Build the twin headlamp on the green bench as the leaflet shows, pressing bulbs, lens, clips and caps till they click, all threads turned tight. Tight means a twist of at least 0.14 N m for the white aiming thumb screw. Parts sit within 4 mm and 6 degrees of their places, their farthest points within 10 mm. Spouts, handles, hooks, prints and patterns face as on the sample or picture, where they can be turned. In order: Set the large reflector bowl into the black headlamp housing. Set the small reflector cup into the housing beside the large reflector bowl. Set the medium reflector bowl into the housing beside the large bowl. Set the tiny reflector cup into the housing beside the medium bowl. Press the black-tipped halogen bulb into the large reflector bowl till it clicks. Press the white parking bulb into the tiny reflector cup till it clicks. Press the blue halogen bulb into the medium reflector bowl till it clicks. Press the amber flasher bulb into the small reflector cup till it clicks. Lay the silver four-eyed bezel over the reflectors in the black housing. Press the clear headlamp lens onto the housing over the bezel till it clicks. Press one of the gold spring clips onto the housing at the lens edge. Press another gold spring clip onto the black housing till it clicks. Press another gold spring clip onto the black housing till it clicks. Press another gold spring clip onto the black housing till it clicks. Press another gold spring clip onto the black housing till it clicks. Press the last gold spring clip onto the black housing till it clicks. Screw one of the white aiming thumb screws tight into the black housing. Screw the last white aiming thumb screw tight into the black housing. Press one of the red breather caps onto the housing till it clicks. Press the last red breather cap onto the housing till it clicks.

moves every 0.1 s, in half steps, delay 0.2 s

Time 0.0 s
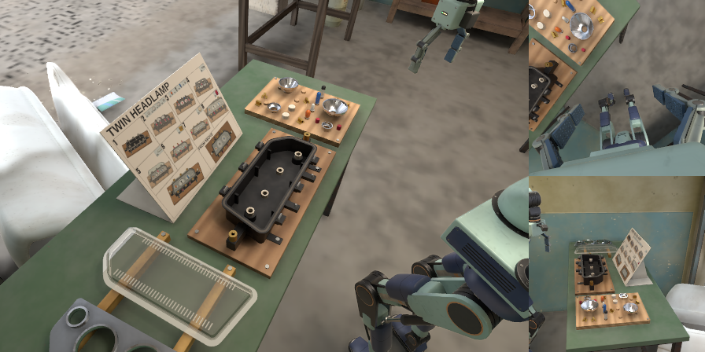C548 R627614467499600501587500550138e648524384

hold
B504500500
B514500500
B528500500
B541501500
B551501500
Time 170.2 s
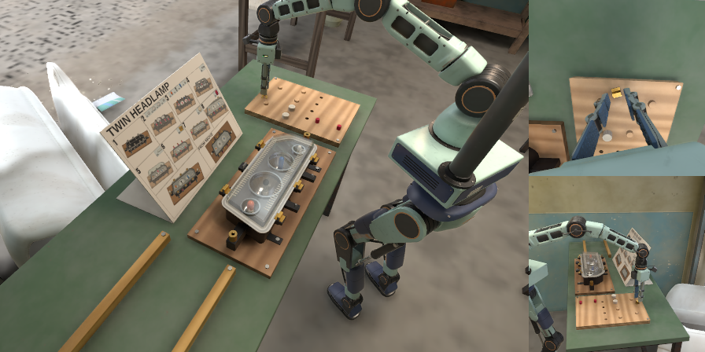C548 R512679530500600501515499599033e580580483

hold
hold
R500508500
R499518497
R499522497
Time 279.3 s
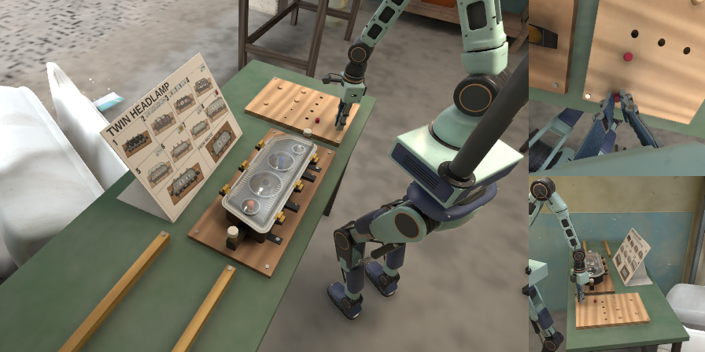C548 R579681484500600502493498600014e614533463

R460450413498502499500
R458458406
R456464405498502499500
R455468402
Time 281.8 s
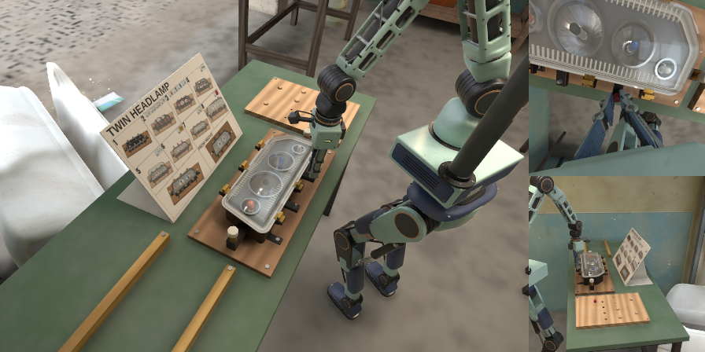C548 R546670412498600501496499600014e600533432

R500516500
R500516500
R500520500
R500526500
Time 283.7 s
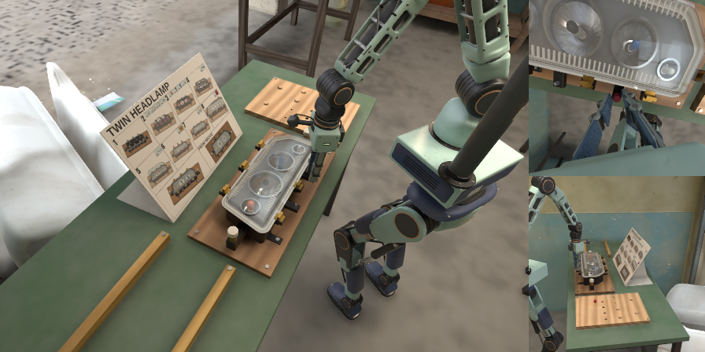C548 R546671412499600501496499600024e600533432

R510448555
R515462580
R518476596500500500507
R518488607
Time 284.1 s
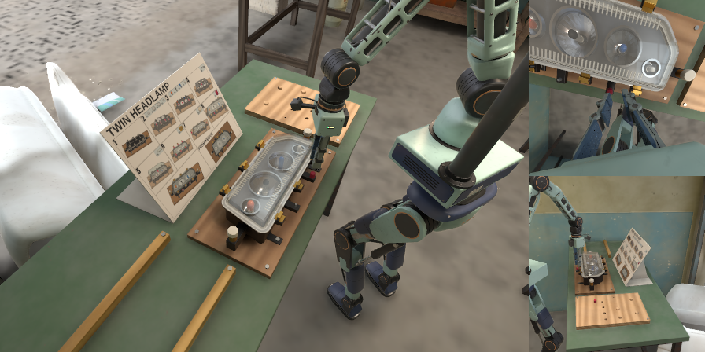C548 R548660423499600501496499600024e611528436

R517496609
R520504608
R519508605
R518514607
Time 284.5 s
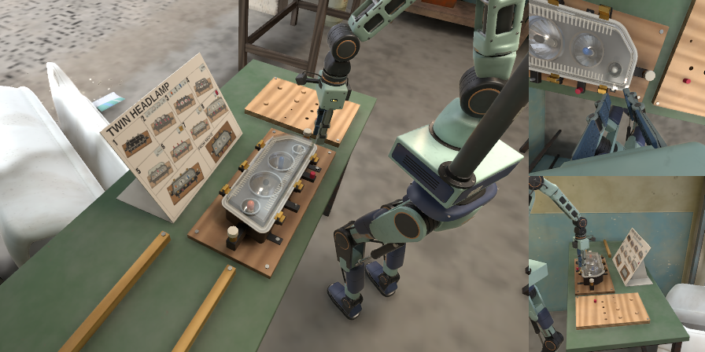C548 R553658446499600500496499600031e616527442

R516518606
R518524602
R518530602
R516536600
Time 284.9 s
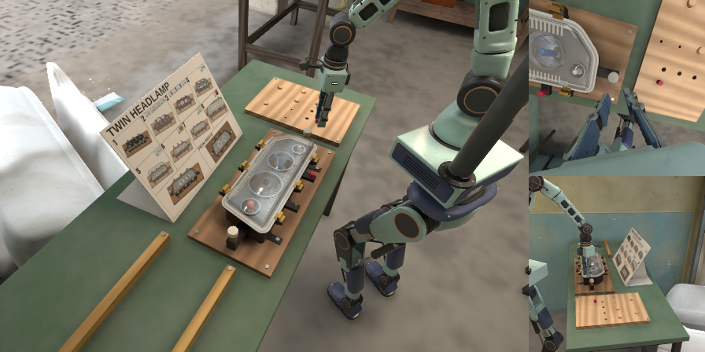C548 R556661466499600501496499600031e615528451

R515544597
R513554580
R511558562
R505548534
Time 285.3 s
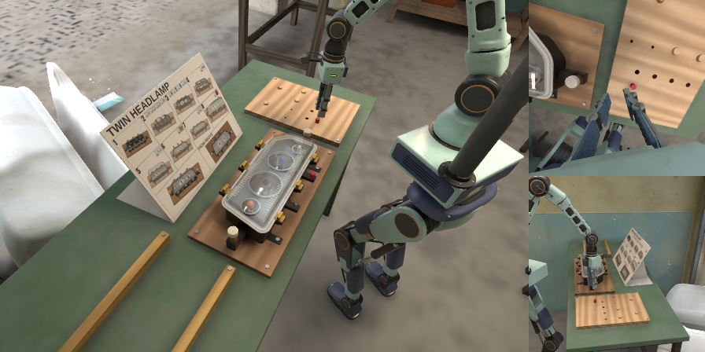C548 R560670488499600501496499600031e611534463

R501534513
R501518503
hold
hold
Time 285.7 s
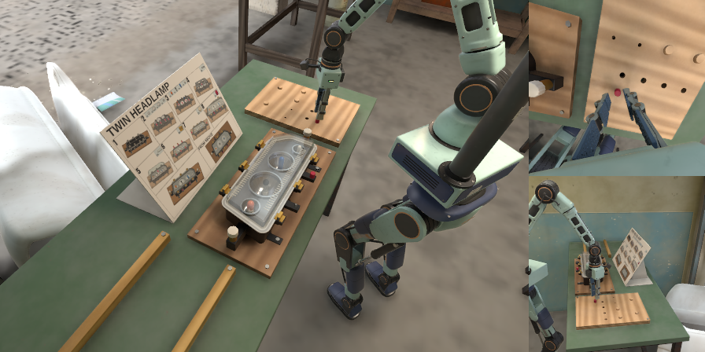C548 R561679494499600501496499600031e607539469

hold
hold
R498512499
R497526501499500497500
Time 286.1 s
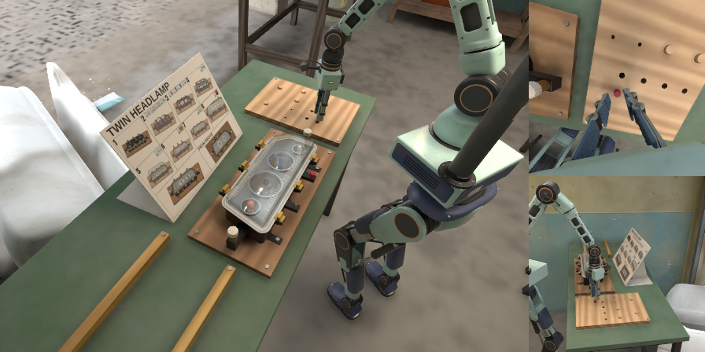C548 R561680494499600502496498600031e607539468

R499530502
R500524500
R501514498
hold
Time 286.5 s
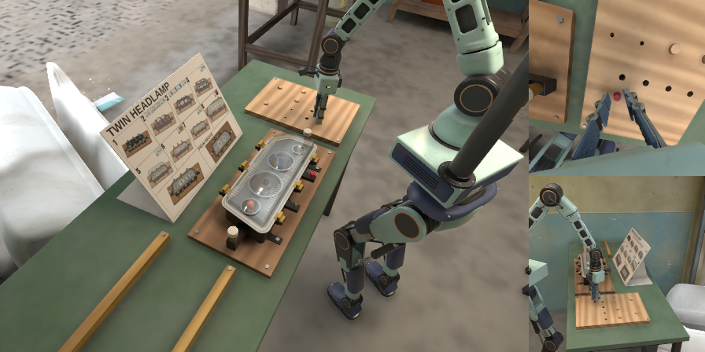C548 R561685494500600501496499600031e604542471

hold
R499500502500500500469
hold
R500500500
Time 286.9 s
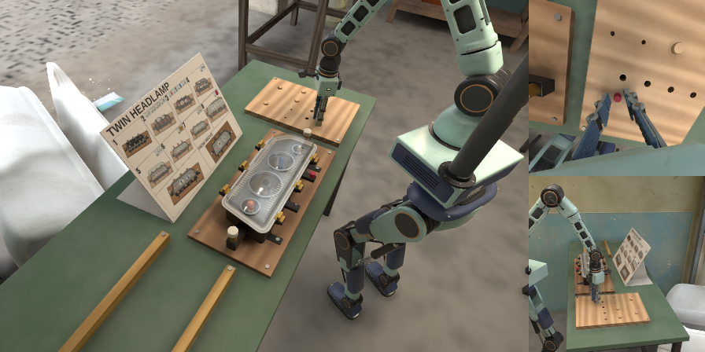C548 R561686494500600501496499600027e603543471

hold
hold
hold
hold
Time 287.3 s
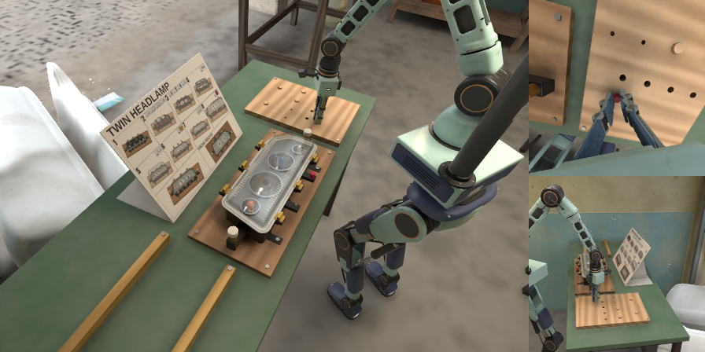C548 R561686494500600501496499600014e603543471

hold
hold
hold
R499478497
R499452491
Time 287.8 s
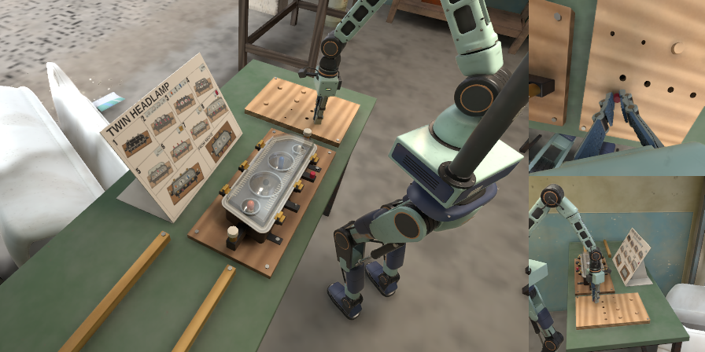C548 R561686494500600501496499600014e603543471

R495434473
R488428451
R481432431
R479442418
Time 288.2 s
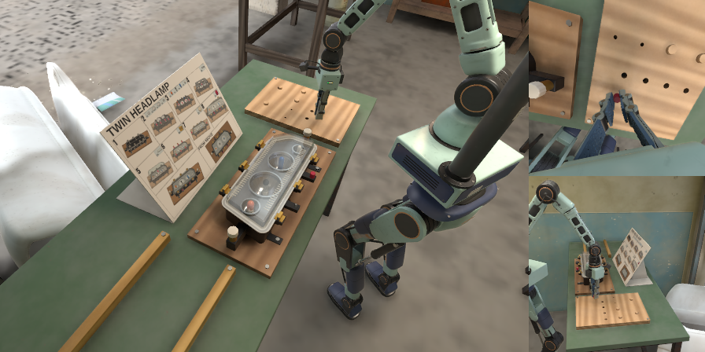C548 R560675490500600501496499600014e610535463

R477454411
R477464406
R476470404
R476474404
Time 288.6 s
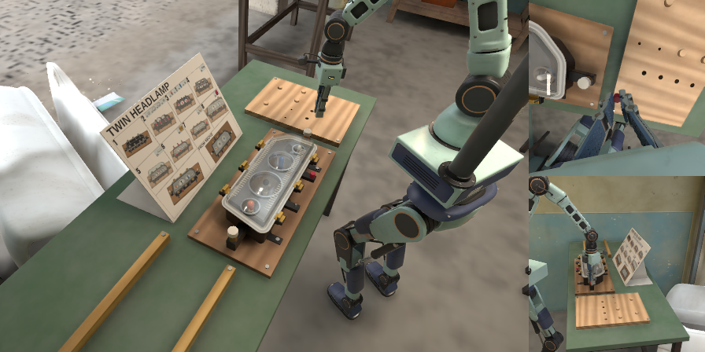C548 R555662469500600501496499600014e613529451

R475480401
R475484401
R473486400
R473488400497502501500
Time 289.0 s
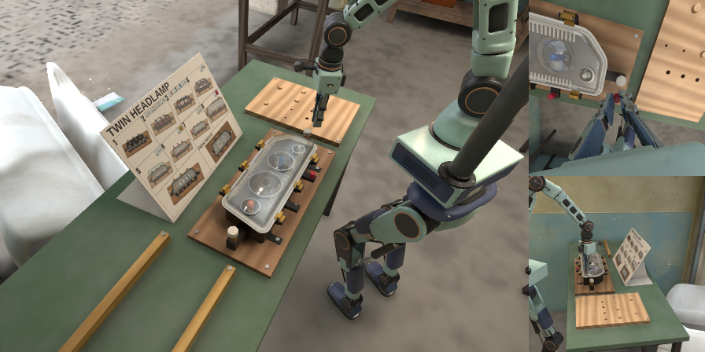C548 R550658451500600501496499600014e613528443

R475494401
R475498399
R473500399
R472502398
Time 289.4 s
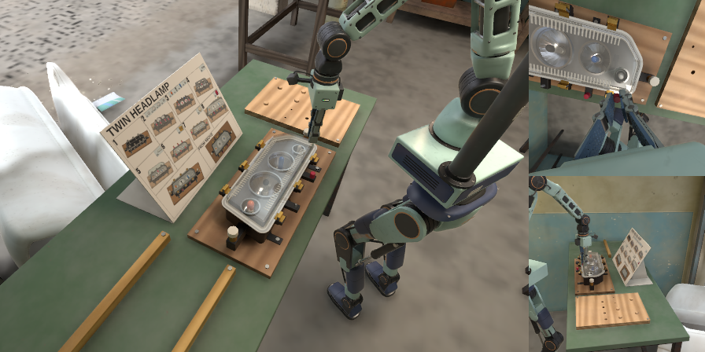C548 R544656429500600500497500600014e609529437

R475506401
R475512399
R475518401
R475526406
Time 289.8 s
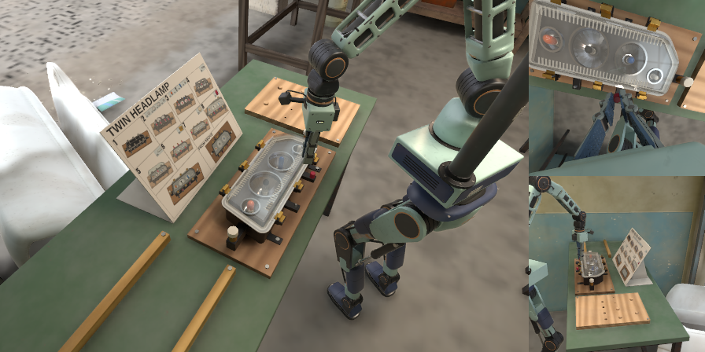C548 R538657404500600500497500600014e601533430

R477536417
R482544434
R490540462
R497530486
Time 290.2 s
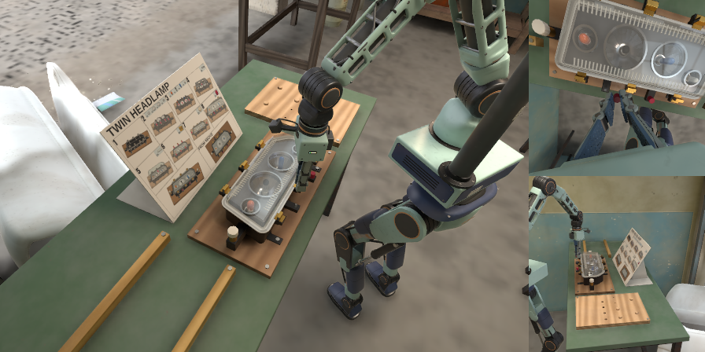C548 R533663387500600500497500600014e592540422

R498516499
hold
hold
hold
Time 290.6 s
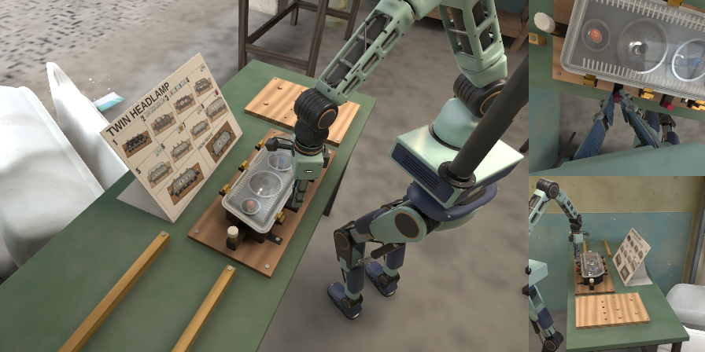C548 R533669384500600500497500600014e589542421

hold
R500504500
R500508500
R500510500
R500510500
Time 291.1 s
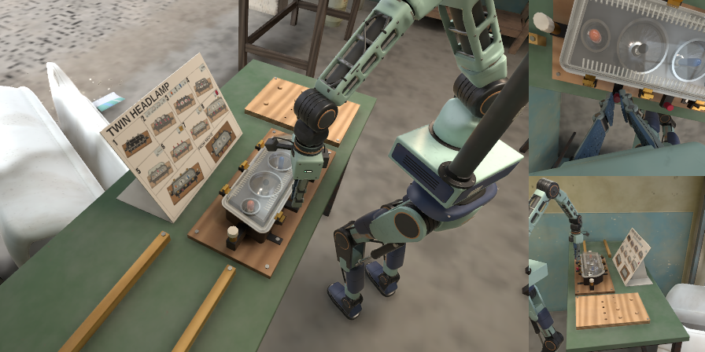C548 R533669384500600500497500600014e589542421

R500510500
R500512500
R500512500
R500514500
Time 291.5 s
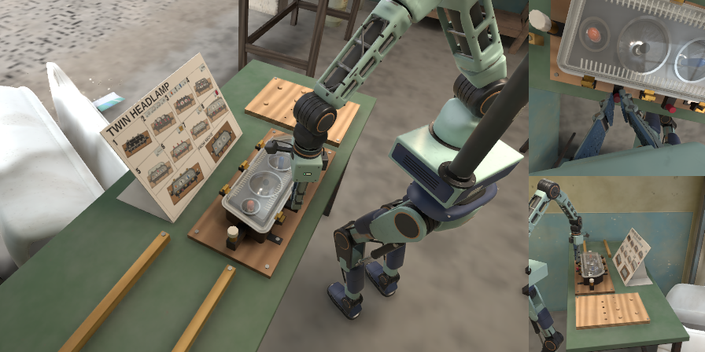C548 R532671384500600500497500600014e588543420

R500516500
R500520500
R500526500
R500530500
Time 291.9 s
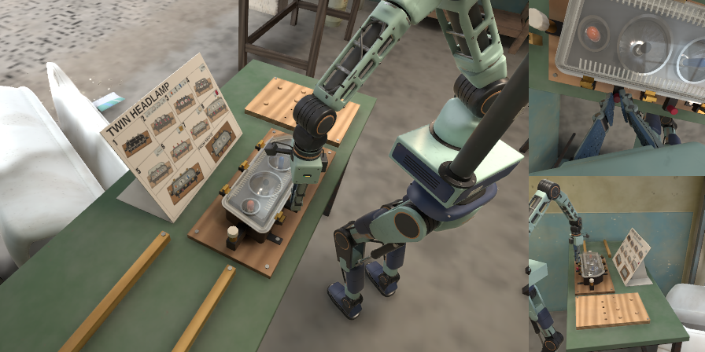C548 R532672384499600500497500600014e587544420

R500530500
hold
hold
R502518501
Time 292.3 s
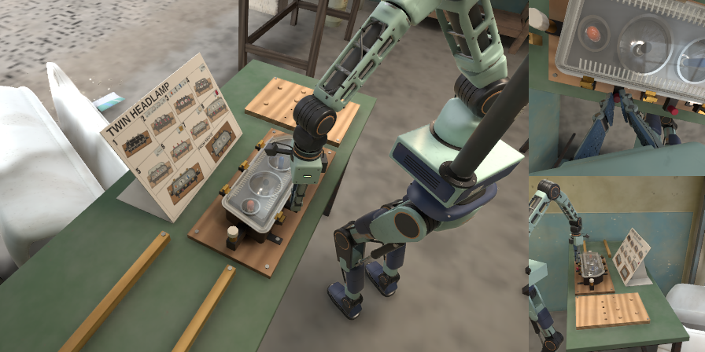C548 R532672384499600500497500600014e587544420

R502506501
R502502501
R502500501500500500510
hold
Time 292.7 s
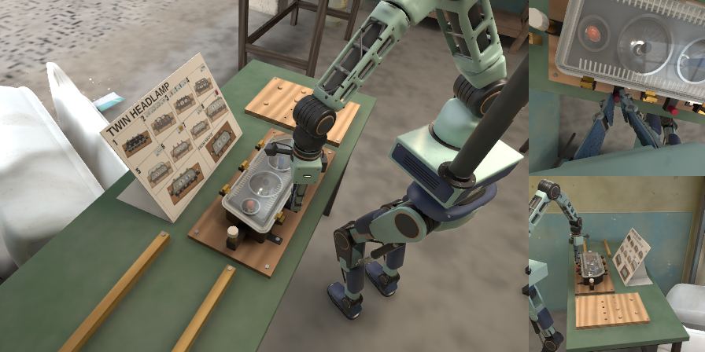C548 R532672384500600499497500600014e587544420

hold
hold
hold
hold
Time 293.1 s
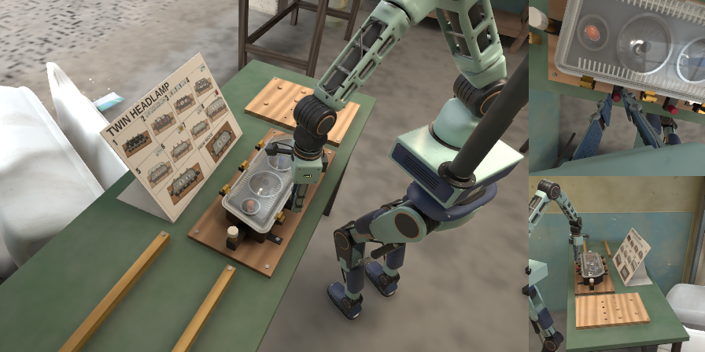C548 R533672384500600500497500600024e588544420

R500478500
R500454500
R502430501
R506416502500500500540
R519410507500500500540
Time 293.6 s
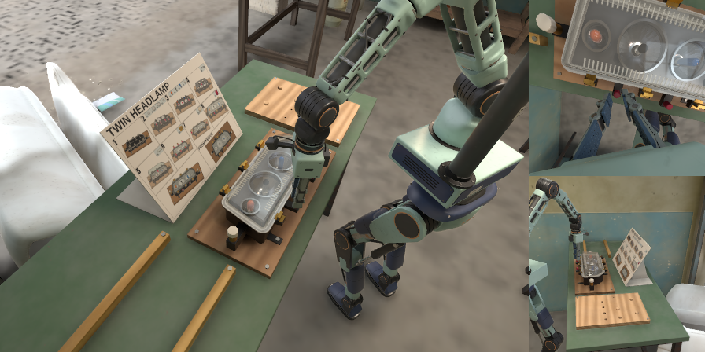C548 R533664384499600499497501600024e592540422

R536416513501500498540
R551432519501502498535
R555452518
R543470516
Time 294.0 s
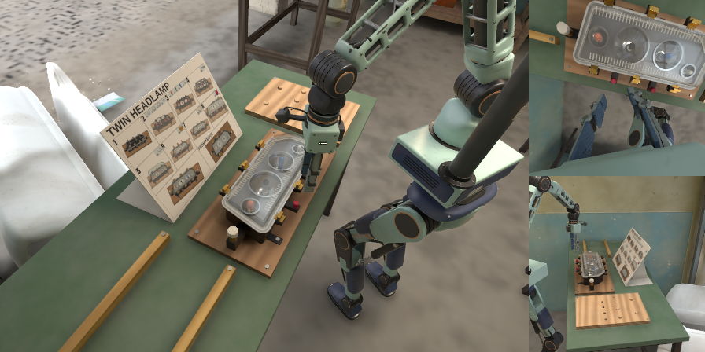C548 R541644387499600499497501600069e606531425

R528482510
R515492506
hold
hold
